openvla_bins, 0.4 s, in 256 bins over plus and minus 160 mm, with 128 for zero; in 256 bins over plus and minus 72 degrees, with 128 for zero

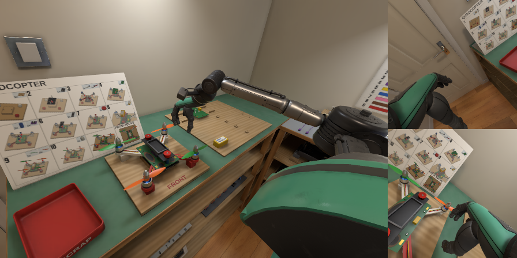R -44 -12 614, -10 85 52, -68 -44 59, 56, tips 15 11 124, 24 82 125, 6 82 125, -10 40 66, -21 39 60. L -484 165 58, -11 84 53, 70 44 -56, 96, tips 15 12 123, 21 -106 124, 4 -106 125, -13 -107 122, -28 -104 102. Base. Head -46 26. Camera 1304, 10 -85 -52

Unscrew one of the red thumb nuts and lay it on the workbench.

60 131 102 128 127 127 149 128 128 128 128 128 128 128 128 128 128 128 128 128 128 128 128 128 128 128 128 128 255 128 128 128 128 128 128 128 128 128 128 128 128 128 128 128 128 128 128 128 128
